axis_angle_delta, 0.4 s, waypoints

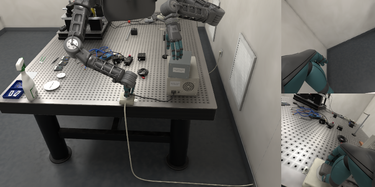R 346 -101 56, -9 -16 -98, -93 37 2, 27, tips 14 26 124, 23 67 126, 7 69 125, -12 59 121. L 467 137 369, 0 0 -100, -100 0 0, 96, tips 15 12 123, 21 -106 124, 4 -106 125, -13 -107 122. Base. Camera 1498 -230 941, -78 15 -61, 21 98 -4

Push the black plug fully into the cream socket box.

right position: 0.0 -0.1 -1.8; rotation: -0.22 -0.82 -0.54 0.3; gripper: 1.2; thumb: 0.9 5.4 -3.5; index: -0.3 -3.6 -1.8; middle: -0.2 -2.2 -0.9; ring: 0.0 -0.3 -0.1
left position: 0.0 0.1 0.0
base: 0.0 0.0 0.0
